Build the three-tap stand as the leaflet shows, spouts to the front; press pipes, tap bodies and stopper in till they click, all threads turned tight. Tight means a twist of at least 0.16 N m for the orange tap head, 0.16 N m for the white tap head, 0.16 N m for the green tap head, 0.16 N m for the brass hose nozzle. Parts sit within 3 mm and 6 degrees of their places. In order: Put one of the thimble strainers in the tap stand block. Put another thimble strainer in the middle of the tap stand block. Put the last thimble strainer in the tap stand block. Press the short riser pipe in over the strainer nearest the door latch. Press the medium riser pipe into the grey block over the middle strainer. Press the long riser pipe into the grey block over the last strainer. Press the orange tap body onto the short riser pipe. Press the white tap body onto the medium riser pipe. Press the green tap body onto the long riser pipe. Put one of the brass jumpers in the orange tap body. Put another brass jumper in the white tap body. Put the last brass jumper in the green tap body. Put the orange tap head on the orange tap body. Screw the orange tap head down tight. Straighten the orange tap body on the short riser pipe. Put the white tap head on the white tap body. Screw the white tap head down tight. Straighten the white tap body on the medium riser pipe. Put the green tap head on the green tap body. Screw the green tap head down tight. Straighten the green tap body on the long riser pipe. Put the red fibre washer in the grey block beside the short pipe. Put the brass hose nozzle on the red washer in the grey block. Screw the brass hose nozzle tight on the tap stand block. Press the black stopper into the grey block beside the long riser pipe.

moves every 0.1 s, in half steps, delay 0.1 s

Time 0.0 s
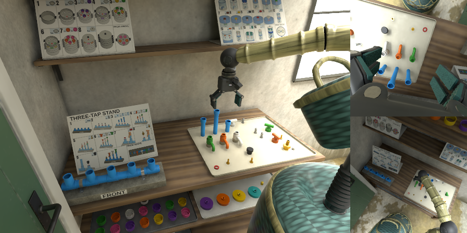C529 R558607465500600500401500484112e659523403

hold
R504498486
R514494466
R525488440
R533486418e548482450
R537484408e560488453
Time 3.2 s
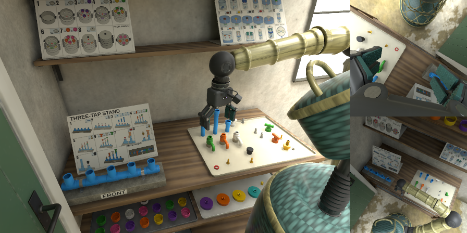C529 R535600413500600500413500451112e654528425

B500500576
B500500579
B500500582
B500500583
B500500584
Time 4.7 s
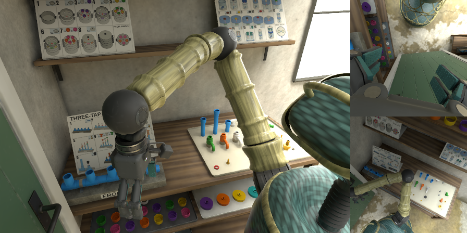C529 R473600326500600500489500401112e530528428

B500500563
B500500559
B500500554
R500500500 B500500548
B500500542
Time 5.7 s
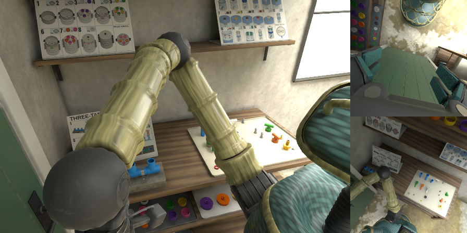C529 R474600285500600500523500403112e495528403

B501500505
B508500501
B523500499
B537500499
R492504498 B544500500
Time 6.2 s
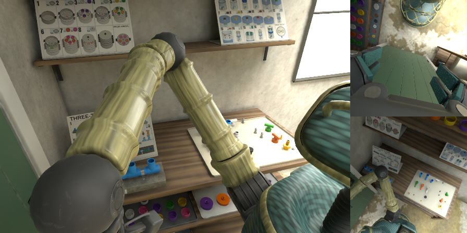C529 R471600283499600500525500403112e489528401

B544500500
B537500500
B522500500
B508500498
B502500493
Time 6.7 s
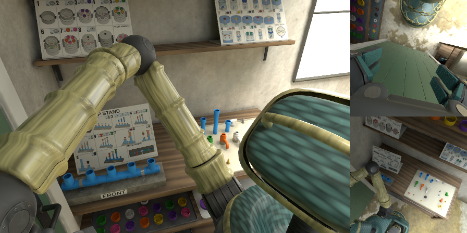C529 R450601278501600500524500403112e470529396

B500500486
B500500478
R500500502 B500500471
B499500464
B499500457
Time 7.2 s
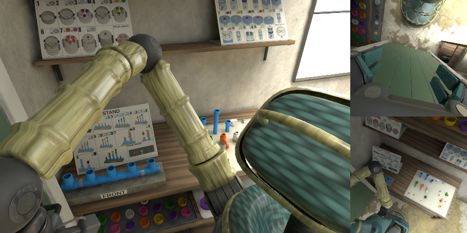C529 R449600285500600500518500402112e476528402

B500500450
B500500444
R500500502 B500500439
B500500434
B500500429
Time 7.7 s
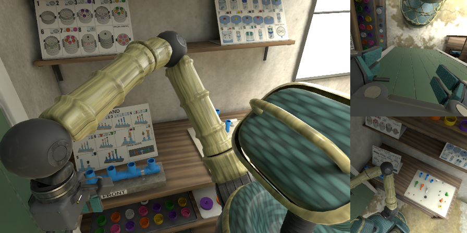C529 R448600311500600500496500400112e503529421

B500500426
B500500423
B500500420
B500500418
B500500417
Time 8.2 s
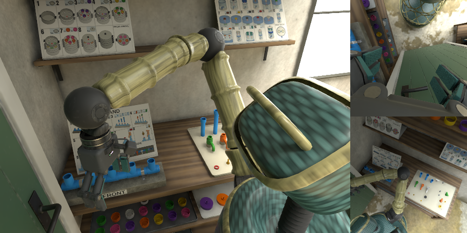C529 R455600341500600500471500404112e533529432

B500500417
B500500417
B500500418
B500500419
B500500422
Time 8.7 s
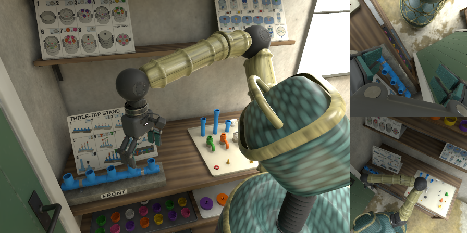C529 R475600377500600500440500420112e583529435

B500500425
B500500429
B500500433
B500500438
B500500443
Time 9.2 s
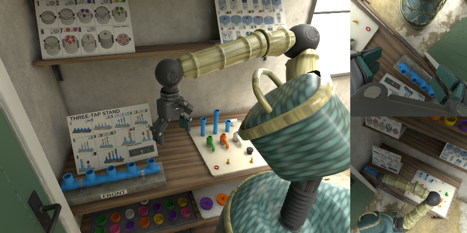C529 R498600399500600500421500439112e617529426

B500500449
B500500456
R498500498 B500500462
B500500469
B500500476
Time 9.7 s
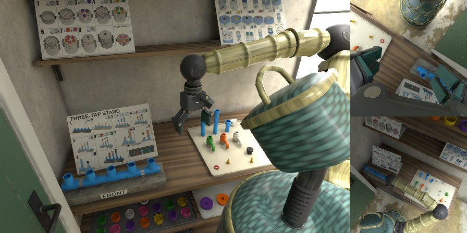C529 R514600408500600500412500453112e634529418

B500500484
R496500500 B500500492
hold
hold
R500498498
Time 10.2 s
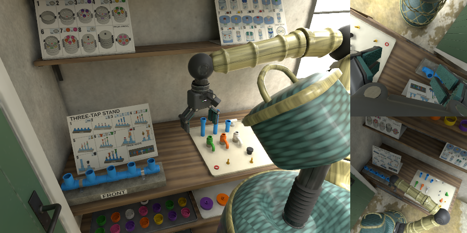C529 R519600411500600500409500458112e639528414

hold
hold
hold
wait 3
Re498492502
Re498486504
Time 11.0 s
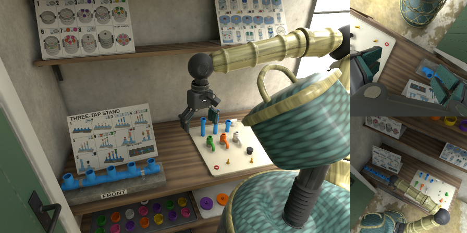C529 R519600410500600500409500458112e639528414

Re498484506
Re498486506
R500502500e498484504
Re496482506
Re496478506
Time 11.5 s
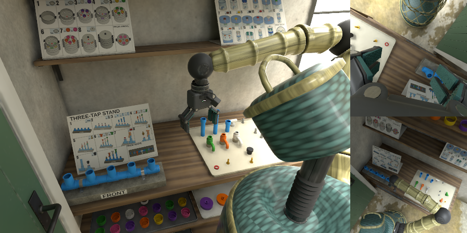C529 R519600410500600500409500458112e638523415

Re496476508
Re494474508
Re494472508
R498500500e494470508
Re492470510
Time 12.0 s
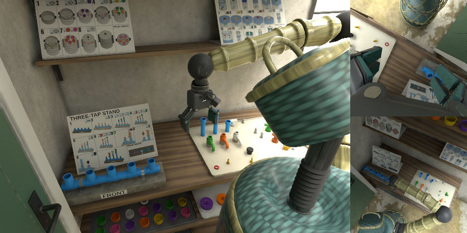C529 R519600410500600500409500458112e637516417

Re492468510
Re492466510
Re490466510
Re490466510
Re490466510
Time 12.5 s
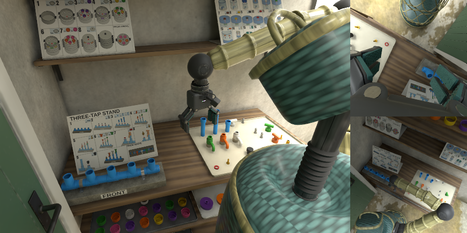C529 R519601410500600500409500458112e635509420

Re488466510
Re486466510
Re486464510
Re484464512
Re484464512
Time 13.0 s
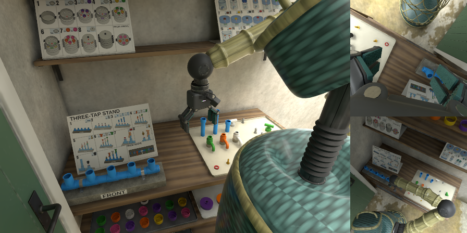C529 R519601410500600500409500458112e631499422

Re484464512
Re482464512
R498500500e480462512
Re480462512
Re480464512
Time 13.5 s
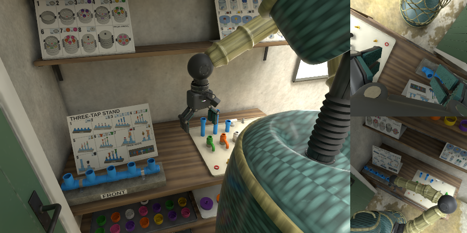C529 R519601410500600500410500457112e626489426

Re480464510
Re480464510
Re480466512
Re478466512
Re476466510
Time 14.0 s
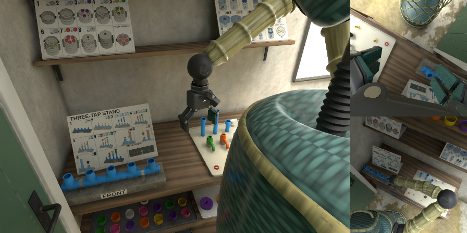C529 R519601410500600500410500457112e619478430

Re476466510
Re476468512
Re474468512
Re474466510
Re474468510
